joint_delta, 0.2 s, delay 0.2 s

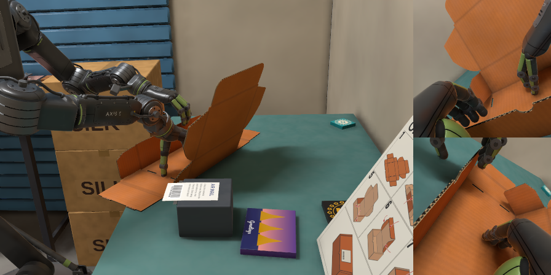R joints 69 21 -91 70 78 -36 -6, 565 -4 794, 3 3 -100, 57 82 4, 96, tips 15 -13 122, 21 104 125, 4 106 125, -12 107 122, -28 105 102. L joints 20 35 -34 111 13 -52 34, 532 156 852, 36 -11 -93, -90 22 -38, 48, tips 15 -15 124, 21 -78 125, 4 -78 125, -12 -79 122, -28 -81 109. Torso joints 416. Base. Camera 759 -1042 1297, -10 92 -38, 99 9 -5

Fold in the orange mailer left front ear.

R493492497483515494475492t496506501i500501499m501494502r500500500l500500500 L617531468414676448407501t500500500i500500500r500500500l500501500 B500500500
